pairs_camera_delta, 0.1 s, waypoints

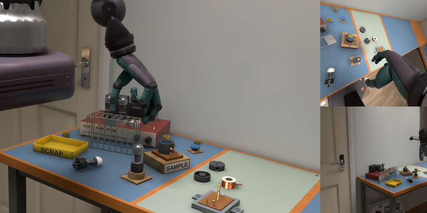R -70 14 1051, -31 93 17, 95 29 14, 63, tips 15 8 124, 24 85 125, 7 86 125, -10 40 66, -22 39 60. Camera 473, 7 -96 -26

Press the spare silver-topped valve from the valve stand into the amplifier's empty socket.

position x=+14 y=+21 z=+38 rotation rx=+0.7 ry=+13.1 rz=-7.8 grip=+1 thumb thumb_x=+0 thumb_y=+0 thumb_z=+0 index index_x=+0 index_y=+1 index_z=+0 middle middle_x=+0 middle_y=-1 middle_z=+0 ring ring_x=+0 ring_y=+0 ring_z=+0 little little_x=+0 little_y=+0 little_z=+0
